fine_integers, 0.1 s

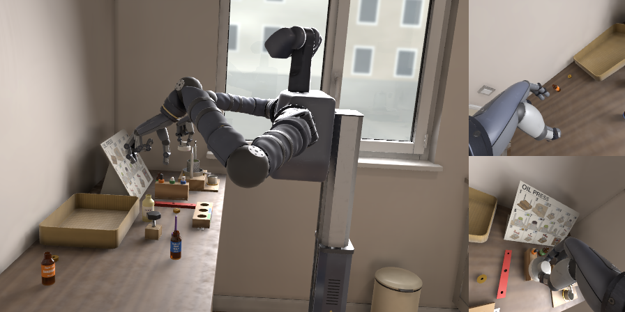R 479 -443 280, 0 1 -100, 88 -47 0, 11, tips 15 28 124, 15 63 125, 7 45 63, -10 43 56, -22 42 51. L 469 291 375, 0 0 -100, -100 0 0, 73, tips 15 -3 125, 24 -91 126, 7 -91 125, -10 -40 66, -22 -39 60. Base. Camera 197 1540 682, 3 -97 -22, -100 -4 6
47892,-44325,27996,-26880,-16150,-33,1121,1513,2816,12391,1532,6349,12496,671,4524,6251,-1018,4255,5571,-2201,4183,5082,46895,29057,37512,22194,-22159,-12,7283,1498,-281,12469,2402,-9060,12562,664,-9068,12529,-980,-4012,6595,-2152,-3876,5950,0,0,0

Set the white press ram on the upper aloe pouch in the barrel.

47864,-49798,28482,-27776,-14612,94,0,1609,4020,12065,1731,5140,12132,670,4443,6310,-1066,4210,5618,-2135,4098,5160,46911,29083,37497,22198,-22159,-20,7346,1506,-225,12465,2399,-9077,12560,661,-9084,12530,-985,-4009,6566,-2128,-3873,5945,3,-1,1
